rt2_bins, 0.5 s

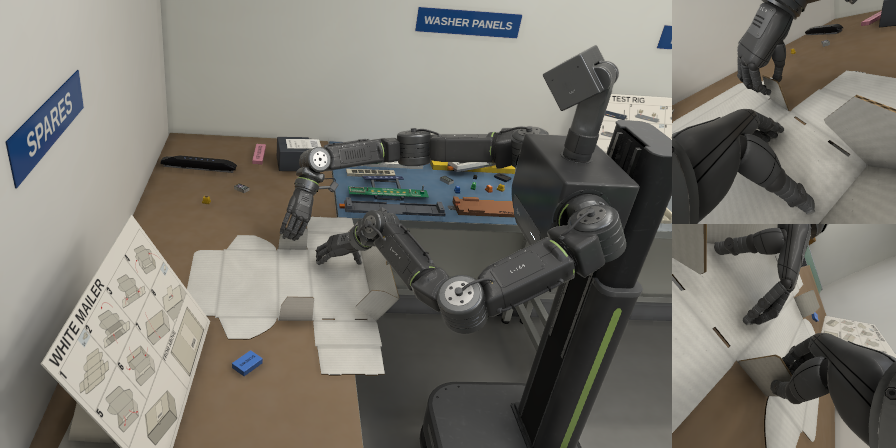R 677 -139 850, 37 1 -93, -3 100 0, 7, tips 14 33 104, 19 52 104, 3 53 104, -10 64 102, -23 65 91. L 553 -80 819, -9 -35 -93, -97 24 0, 81, tips 12 10 103, 18 -89 104, 3 -90 105, -10 -90 102, -23 -87 86. Base. Camera 712 1239 1709, -9 -85 -51, -100 6 8

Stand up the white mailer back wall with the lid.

0 128 128 128 128 128 128 255 128 134 126 127 121 126 129 122 127 128 128 128 128 128 128 128 128 128 128 128 128 0 128 128 128 128 128 128 128 128 128 128 129 129 128 128 128 128 128 128
